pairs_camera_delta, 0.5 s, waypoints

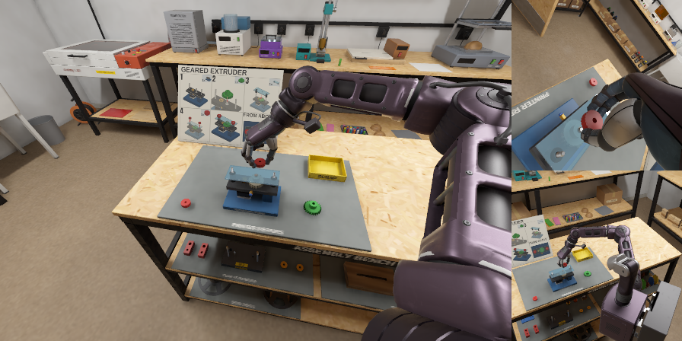R 12 -22 509, 1 74 67, -99 8 -8, 21, tips 12 23 104, 20 56 105, 5 57 105, -8 36 47, -18 35 43. Base. Head -24 42. Camera 492, 0 -75 -67

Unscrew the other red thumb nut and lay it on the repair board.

position x=-105 y=+11 z=-4 rotation rx=+0.2 ry=+30.7 rz=+28.1 grip=-15 thumb thumb_x=+2 thumb_y=+17 thumb_z=-5 index index_x=-1 index_y=-8 index_z=-2 middle middle_x=+0 middle_y=-10 middle_z=-4 ring ring_x=+0 ring_y=+0 ring_z=+0 little little_x=+0 little_y=+0 little_z=+0 | base forward=+0 left=+0 turn_left=+0.0 | head pan=+0.2 tilt=+0.1
